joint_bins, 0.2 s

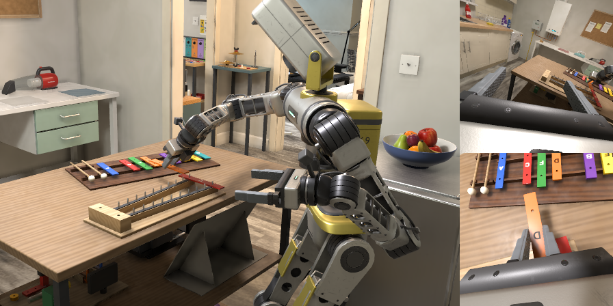R joints 63 54 -77 118 -146 103 107, 462 -305 927, 43 -48 -76, -75 -66 0, 24. L joints -35 12 70 144 -68 66 -39, 277 340 1091, 91 -42 -7, -41 -91 8, 110. Torso joints 424. Base. Camera 440 1417 1492, -10 -95 -29, -99 10 4

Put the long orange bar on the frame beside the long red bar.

149 123 92 160 137 141 163 32 128 128 128 128 128 128 129 255 128 128 128 128
